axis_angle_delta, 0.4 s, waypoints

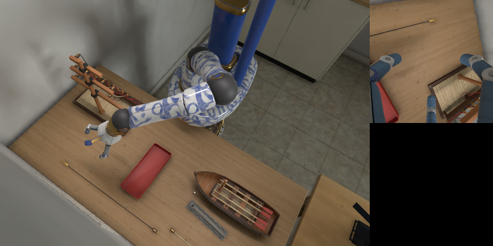R 526 -154 188, 18 -45 -87, -76 -63 17, 109, tips 0 -65 147, 54 31 147, -52 30 147. Base. Camera 730 310 1152, -42 -22 -88, -55 84 6

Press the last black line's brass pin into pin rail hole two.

position: 2.0 -1.4 -1.7; rotation: 0.23 -0.84 0.50 0.2; gripper: 7.8; thumb: 0.0 1.2 0.0; index: -1.5 -0.9 0.0; middle: 1.6 -0.9 -0.3
base: 0.0 0.0 0.0
